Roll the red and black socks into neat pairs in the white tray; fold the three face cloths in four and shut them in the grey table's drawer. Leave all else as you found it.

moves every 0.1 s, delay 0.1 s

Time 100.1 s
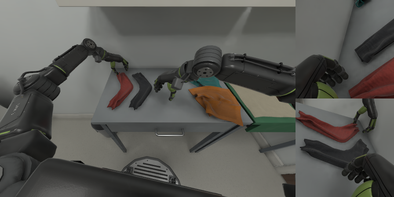C550 R520585328500600500429500570062t515508624i521585626m504585625r487586621l472588609e609545285 L457598395515599507412517455051t515486624i521420625m504420625r487419622l473418610e407561312 E510550

L501499505
L501497503
L501495501
L501491499
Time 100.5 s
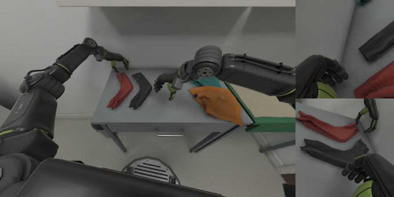C550 R520585328500600500429500570062t515508624i521585626m504585625r487586621l472588609e609545285 L458598397516598508412517456051t515486624i521420625m504420625r487419622l473418610e409560313 E510550

L501487497
L501484497
L501486496
R501499499 L502489495t500498500r500501500l500501500
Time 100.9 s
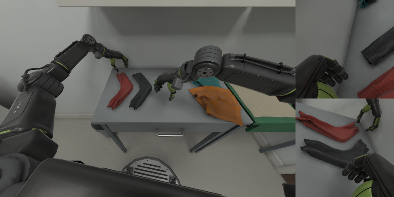C550 R520584328500600500429500570062t515508624i521585626m504585625r487586621l472588609e609545285 L458593397515598508412517455051t515486624i521420625m504420625r487419622l473418610e409558313 E510550

L502494495t500499500m500501500
L501497494499500501500t500497500i500503500m500504500r500504500l500503500
L501499492499500502500t500496500i500502500m500501500e495497497
L501499491499500503500i500504500m500504500r500504500e494494497
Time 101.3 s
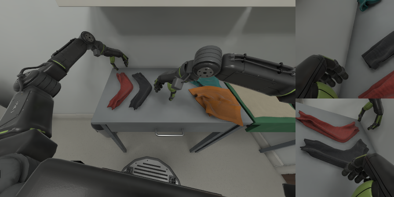C550 R520584328500600500429500570062t515508624i521585626m504585625r487586621l472588609e609545285 L458591394514599507412516455048t515484624i521422625m504422625r487422622l473420610e407557312 E510550

L501499490498500503500t500496500i500505500m500505500r500505500l500503500
L501500489498500503500t499496500i500510500m500510500r500505500l500509500
L501500489498500504500i500504500m500505500r500505500
L501500489498500505500t500492500i500508500m500505500r500505500l500507499
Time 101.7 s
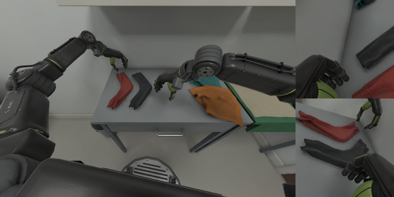C550 R520584328500600500429500570062t515508624i521585626m504585625r487586621l472588609e609544285 L458592390510599505411511455036t515480624i521429625m504429625r487427622l472426610e404556310 E510550

L502500489498500505500t500491500i500504500m500505500r500505500l500505500
L501501489498500504500t500490500i500509500m500505500r500505500l500505500
L501501490498500503500t500497500i500504500m500505500r500505500l500505500
L501501492498500503500t500497500i500504500m500505500r500505500l500506500
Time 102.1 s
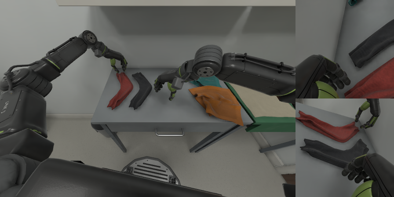C550 R520584328500600500429500570062t515508624i521585626m504585625r487586621l472588609e609544285 L458592386503600501411503455019t515470624i521437625m504435625r487434622l472434609e402555309 E510550

L501502494t500497500i500503500m500505500r500505500
L501502495499500501500m500504500r500504500
L501503496t500499500i500501500m500501500
L501504497500500501500t500494498i500504499m500502499
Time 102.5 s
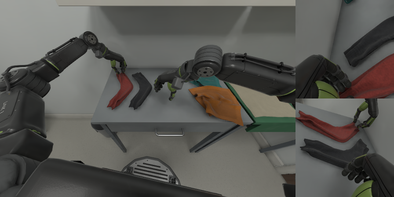C550 R520584328500600500429500570062t515508624i521585626m504585625r487586621l472588609e609544285 L458594384501600500411501455012t515467624i521440625m504440625r487439622l472438609e402555309 E510550

L501505498t500498500i500501500
L501506498t501492498i500504499m500503499
L501506499t501488496i500506498m500504499r500506500l500505500
L501506499t500502501i500499501m500499501r500501500l500500499
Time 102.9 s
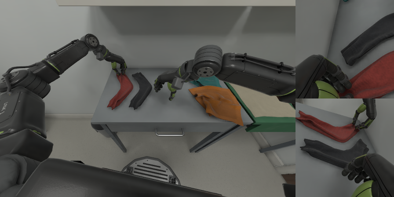C550 R520584328500600500429500570062t515508624i521585626m504585625r487586621l472588609e609544285 L458597383500600500411500455004t516462623i521443625m504442624r487440622l472438609e402556308 E510550

L501504499l500499500
L501503499t499509503i500495501r500497500l500496500
Lm500498500r500498500
Lt500503500i500497500m500497500r500497500l500497500
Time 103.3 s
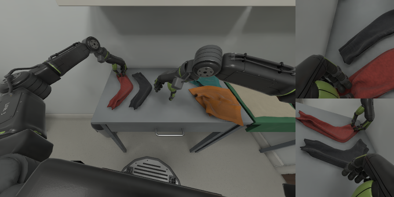C550 R520584328500600500429500570062t515508624i521585626m504585625r487586621l472588609e609544285 L459599383500600500411500455010t515465624i521441625m504441625r487440622l472438609e402557308 E510550

L500499499t500502500m500498500
hold
Lt500501500
Lt500503500i500497500m500497500r500497500l500498500
hold
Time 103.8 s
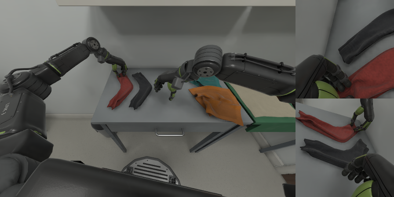C550 R520584328500600500429500570062t515508624i521585626m504585625r487586621l472588609e609544285 L458599383500600500411500455015t515468624i521438625m504438625r487437622l472435609e402557308 E510550

L500498499
hold
Lt500504500i500497500m500497500r500497500l500497500
L500499499i500497500
Lt500503500
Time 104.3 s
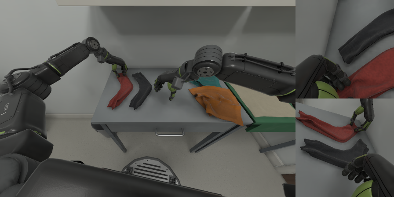C550 R520584328500600500429500570062t515508624i521585626m504585625r487586621l472588609e609544285 L458599383500600500411500455024t515473624i521434625m504434625r487433622l472432609e402557308 E510550

L500499500
hold
hold
hold
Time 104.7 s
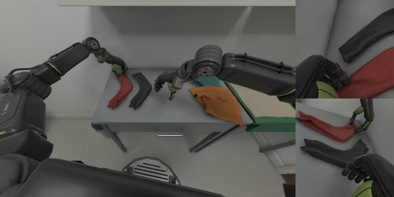C550 R520584328500600500429500570062t515508624i521585626m504585625r487586621l472588609e609544285 L458599384500600500411500455026t515474624i521433625m504433625r487432622l472431609e402557308 E510550

Lt500503500i500496500m500497500r500497500l501496500
L500499499
Li500497500m500497500
Ll500499500
Lt500504500i500497500m500496500r500496500l500497500
hold
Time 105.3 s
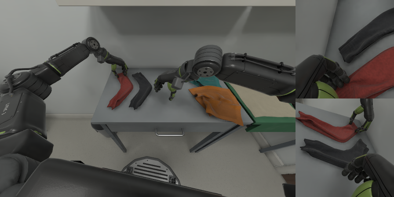C550 R520584328500600500429500570062t515508624i521585626m504585625r487586621l472588609e609544285 L458599384500600500411500455032t515476624i521429625m504429625r487429622l473427609e402557308 E510550

L500498499
hold
Lt501503500i500497500m500498500r500498500l500497500
L500499499m500498500
hold
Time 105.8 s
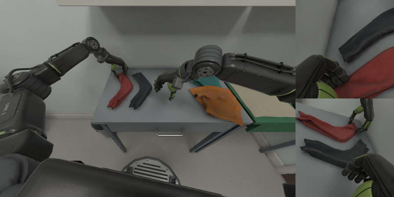C550 R520584328500600500429500570062t515508624i521585626m504585625r487586621l472588609e609544285 L458599384500600500411500455041t515481624i521425625m504425625r487425622l473423609e402557308 E510550

Lt500501500
Lt500502500i500498500m500498500r500498500l500498500
hold
Li500499500
hold
Lt500501500i500499500m500499500r500499500l500499500
hold
L500497499t500501500
L500496499
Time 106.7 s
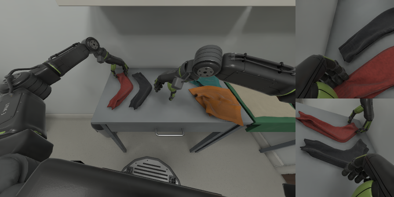C550 R520584328500600500429500570062t515508624i521585626m504585625r487586621l472588609e609544285 L458599383500600500411500455048t515484624i521422625m504422626r487422622l473419609e402557308 E510550

L500493497
L501490496
L501487495
L501485494
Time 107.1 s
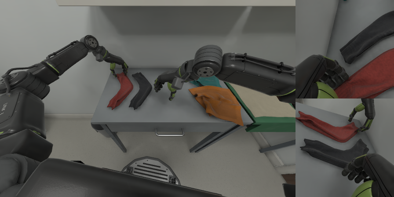C550 R520584328500600500429500570062t515508624i521585626m504585625r487586621l472588609e609544285 L457595382500600500411500455048t515484624i521422625m504422626r487422622l473419609e401556308 E510550

L501483494
L501483494
L501487495
L500493497
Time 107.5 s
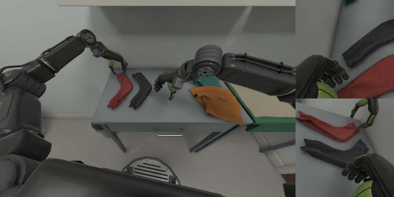C550 R520584328500600500429500570062t515508624i521585626m504585625r487586621l472588609e609544285 L458589380500600500411500455048t515484624i521422625m504422626r487422622l473419609e400554307 E510550

L500497498
hold
hold
B496499500
B484497499
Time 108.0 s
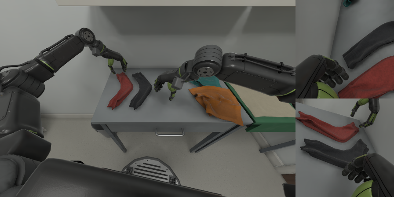C550 R520584328500600500429500570062t515508624i521585626m504585625r487586621l472588609e609544284 L457589380500600500411500455048t515484624i521422625m504422626r487422622l473419609e399553306 E510550

B472495499
B468494499
B476496499
hold
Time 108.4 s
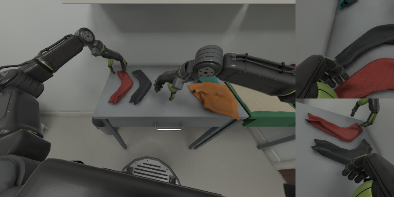C549 R520584327500600501429500570062t515508624i521585626m504585625r487586621l472588609e609544285 L457588380500600500411500455048t515484624i521422625m504422626r487422622l473419609e399553307 E510550

hold
hold
hold
hold
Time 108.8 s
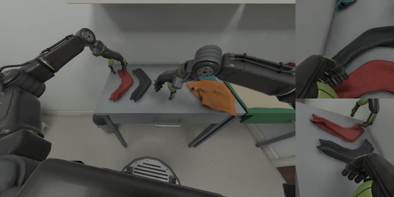C550 R520585328500600500429500570062t515508624i521585626m504585625r487586621l472588609e609545284 L458590380500600499411500455048t515484624i521422625m504422626r487422622l473419609e400553306 E510550

hold
hold
hold
hold
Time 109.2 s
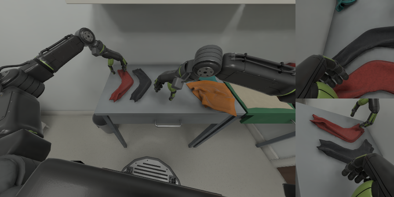C550 R520584328500600500429500570062t515508624i521585626m504585625r487586621l472588609e609545285 L457589380500600500411500455048t515484624i521422625m504422626r487422622l473419609e399554307 E510550

hold
R504500500501498501500 L504498492501498499500
R507501501503495502500 L508498486501495499500i500501500
R509502502503493503500 L510498482501493498500
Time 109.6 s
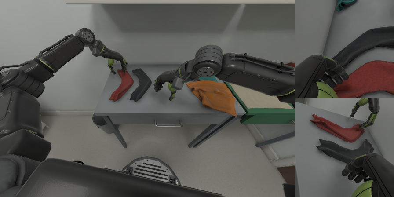C550 R521585328500600501427499569062t515508624i521585626m504585625r487586621l472588609e611546283 L458589378501600501412501453048t515484624i521422625m504422626r487422622l473419609e397554305 E510550

R510502503503492504500 L512498479501492498500t500498500m500501500l500501500
R511502504504491505500 L513498477502491497500t500499500
R513503504504490505500 L514498475502491497500t500499500i500501500r500501500
R514504504504490506500 L515498473502490497500
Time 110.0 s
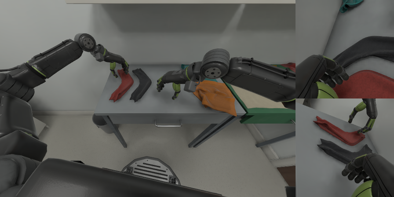C550 R525586330493600506420491559062t515508624i521585626m504585625r487586621l472588609e616551278 L463589370504600503419505442046t515484624i521422625m504423626r487422622l473420609e391554299 E510550

R513504504504490506500 L516498472502490497500t500499500m500501500l500501500
R514504505503489506500 L517498471502489497500
R514504505503489506500 L516498472502489497500i500501500r500501500
R514504505503489506500 L516498472503489497500
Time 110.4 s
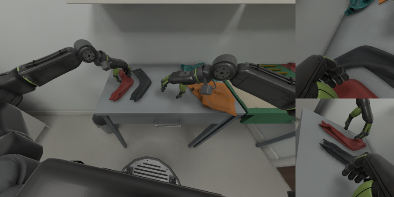C550 R530588333483598509413480545062t515508624i521585626m504585625r487586621l472588609e620557273 L470588358507599508429511430045t515483624i521423625m504423625r487422622l473421609e387554295 E510550

R514504505503489506500 L516499472503490497500
R513504505503489506500 L515499473502490498500
R513504505502489506500 L515498474502490498500t500499500i500501500m500501500l500501500e504497504
R511503505502490505500 L514498476502491498500
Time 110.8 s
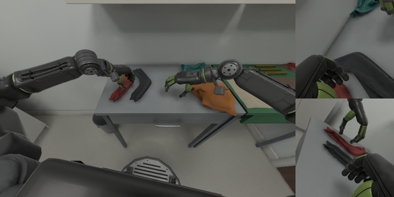C550 R536590336471595509409469527062t515508624i521585626m504585625r487586621l472588609e621564271 L478588346509599514443517420044t515483624i521424625m504424625r487423622l473421609e387554295 E510550

R510503504502492505500 L513498478502492498500
R509503503501493504500 L510499481502493498500
R507502503501494503500 L508498485502494499500
R503500501 L505499491
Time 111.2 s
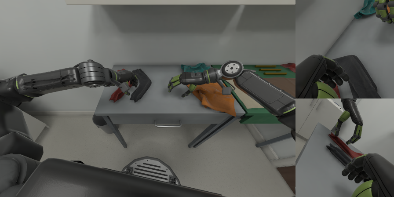C550 R539592337464593507409464518062t515508624i521585626m504585625r487586621l472588609e619568271 L482588339510598518451521415043t515482624i521425625m504424625r487423622l473422609e389555298 E510550

R501500500500499501500 L502500496500499500500
hold
R500499499
hold
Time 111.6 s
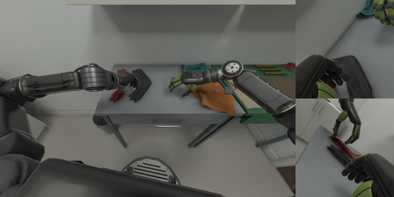C550 R540592338463593507409462516062t515508624i521585626m504585625r487586621l472588609e619568271 L483588337510598519453521414043t515482624i521425625m504424625r487423622l473422609e390555298 E510550

hold
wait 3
L500500499
hold
R500500499e500495500 Le499495499
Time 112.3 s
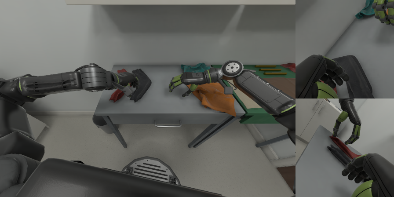C550 R540592338463593507409462516062t515508624i521585626m504585625r487586621l472588609e619568271 L483589337510598518453521414043t515482624i521425625m504424625r487423622l473422609e390555298 E510550

Re500492500 Le499492499
Re499491499 L500499500e499492499
Re499492499 Le499493499
Re499490499 Le499491499
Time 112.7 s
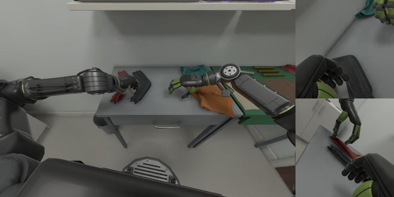C550 R540597337463593507409462516062t515508624i521585626m504585625r487586621l472588609e619570271 L483594337510598519453521414043t515482624i521425625m504424625r487423622l473422609e389557298 E510550

Re498491499 Le499491498
Re498489499 Le500489498
Re497489499 Le500489498
R500500499e497488499 Le500489498
